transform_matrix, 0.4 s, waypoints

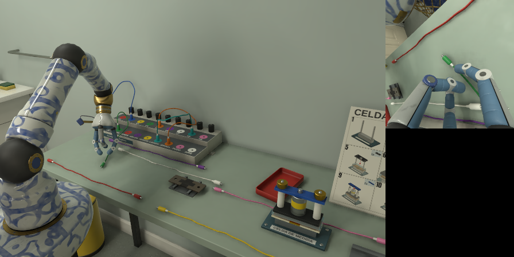R 444 164 48, -44 -30 -85, 71 46 -53, 24, tips 0 21 119, 17 9 147, -17 10 147. Base. Camera -262 -752 626, 75 52 -41, 55 -83 -5
matrix: -0.549 0.713 -0.437 0.444 0.836 0.462 -0.296 0.164 -0.009 -0.527 -0.850 0.048; gripper: 0.024; thumb: 0.000 0.021 0.119; index: 0.017 0.009 0.147; middle: -0.017 0.010 0.147
base: 0.000 0.000 0.000

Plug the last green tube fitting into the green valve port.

matrix: -0.493 0.741 -0.457 0.430 0.870 0.413 -0.269 0.152 -0.011 -0.530 -0.848 0.013; index: 0.016 0.010 0.146
